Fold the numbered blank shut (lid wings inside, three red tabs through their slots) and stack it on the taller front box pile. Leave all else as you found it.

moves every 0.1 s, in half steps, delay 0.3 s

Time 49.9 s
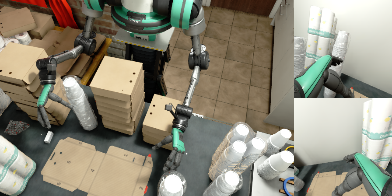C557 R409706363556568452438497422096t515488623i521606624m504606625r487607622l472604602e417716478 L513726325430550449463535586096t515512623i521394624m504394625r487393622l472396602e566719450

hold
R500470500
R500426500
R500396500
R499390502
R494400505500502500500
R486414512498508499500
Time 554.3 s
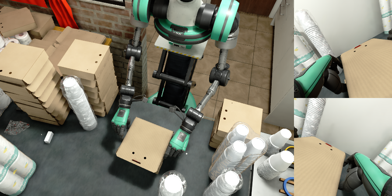C557 R472761369506589455463461416033t514513624i515580625m506544574r490540566l479539559e478748494 L524761346462589475537539584033t514486624i515420625m506456574r490460566l478461560e599747446

R511428518 L503426522t507499500
R511428518 L503428522
R513430517t505500500 L505428521
R514432518 L504430518t507499500i500499501
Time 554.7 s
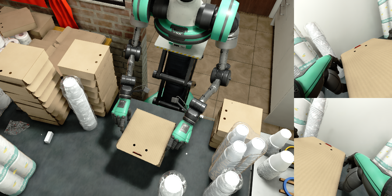C557 R474746373506589455463461416033t515514624i515580625m506544574r490540566l479539559e477747493 L526746350462589475537539584033t514487624i515420625m506456574r490460566l478461560e600747445

R513436517 L504434518500502500500
R511438516 L503438520
R511442516t505500500 L503442520t508498500i500501500
R511446516 L503444517
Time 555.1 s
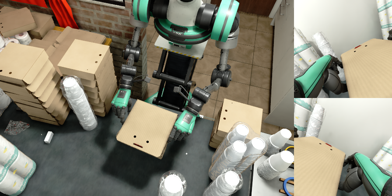C557 R476732377506589455463461416033t515514624i515580625m506544574r490540566l479539559e477745489 L527732354462589475537539584034t514487624i515419625m506456574r490460566l478461560e599745441

R511452513 L502450514
R509456512 L501454513
R509460512 L501460513
R507468508 L500466510
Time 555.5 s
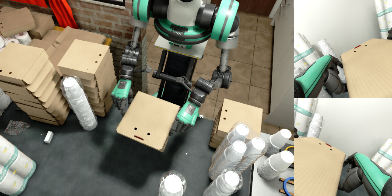C557 R477720380506589455463461416033t515514624i515580625m506544574r490540566l479539559e476743485 L529720357463589475537540584034t515487624i515420626m506456574r490460566l478461560e598743437

R506482505t505500501 L500482507
hold
hold
R504498498498500499500 L496498502
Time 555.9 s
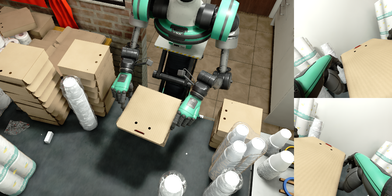C557 R478713382506589456463461416033t515514624i515580625m506544574r490540566l479539559e476742482 L530713359463589475537539584034t515487624i515420626m506456574r490460566l478461560e597741435

hold
Rt505500500
hold
R504496501 L496496502
R504486501e504488501 L498486503t507497501e500488500
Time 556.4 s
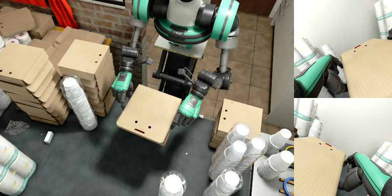C557 R478713382507589455463460416033t515514625i515580625m506544574r490540566l479539559e476742482 L530713359463589475537539584033t515487624i515420626m506456574r490460566l478461560e597741435

R504470501e509472502 L496470505e503470502
R504454501e509456502 L496454505e506454502
R504446501e508450499 L498446503t507498500e503448500
R506446499t505500499e507450498 L496446502e501448498
R504454498e506454502 L496454502e503452502
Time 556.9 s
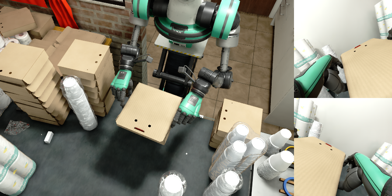C557 R478707382507589455463460416033t515514625i515580625m506544574r490540566l479539559e477736482 L530707359462589475537540584032t515486625i515420626m506456574r490460566l478461560e598735434

R504460498i500500501e506456505 L496458502e505454504
R504460498e508456503 L496458502t507499499e502454504
R506458499e506456502 L496458502e502454504
R506460499t504500501i500499500e505458504 L496462502e504456505
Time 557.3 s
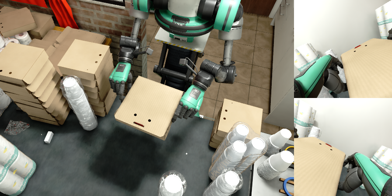C557 R478697382507589455463460416033t515514624i515580626m506544574r490540566l479539559e478726482 L530696359463589475537539584032t515485625i515420626m506456574r490460566l478461560e599724434

R504462498e506458505 L496462502e504458505
R503466500i500499499e508460506 L496466502t507499500e505458506
R503476500e507466510 L494474501e507464508
R504490501i501500499e507482508 Le505480506
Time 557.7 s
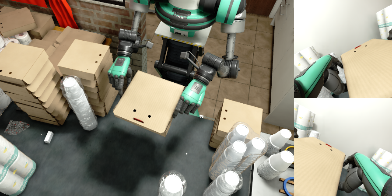C557 R478688382507589455463460416033t515514624i515580626m506544574r490540566l479539559e478717482 L530688359463589475537539584033t515486624i515420626m506456574r490460566l478461560e600715434

hold
hold
R504500498
Lt507499501
